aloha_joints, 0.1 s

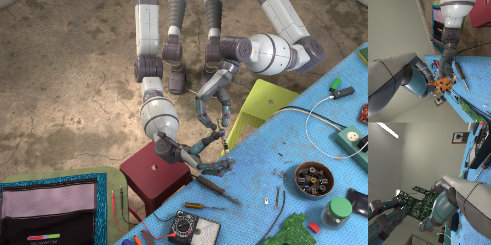R joints 89 -2 -19 55 133 -46 3, 989 133 151, -22 81 54, 98 21 8, 98, tips 21 -3 153, 30 120 155, 5 111 155. L joints 107 34 -45 107 40 -70 -52, 938 108 219, 87 29 -40, -23 95 19, 15, tips 22 -39 153, 30 -74 155, 6 -74 155. Torso joints 166. Camera 1746 44 1397, -56 -3 -83, -6 100 0
[1.861, 0.590, -0.779, 1.861, 0.696, -1.215, -0.902, 0.13, 0.022, -0.039, 0.153, 0.030, -0.074, 0.155, 0.006, -0.074, 0.155, 1.549, -0.035, -0.337, 0.962, 2.319, -0.796, 0.051, 0.83, 0.021, -0.003, 0.153, 0.030, 0.120, 0.155, 0.005, 0.111, 0.155, 0.166]

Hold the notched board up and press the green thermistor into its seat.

[1.861, 0.590, -0.779, 1.861, 0.696, -1.216, -0.902, 0.06, 0.022, -0.043, 0.153, 0.030, -0.069, 0.155, 0.006, -0.069, 0.155, 1.548, -0.035, -0.337, 0.963, 2.319, -0.796, 0.051, 0.70, 0.024, 0.027, 0.155, 0.028, 0.094, 0.156, 0.006, 0.106, 0.155, 0.166]
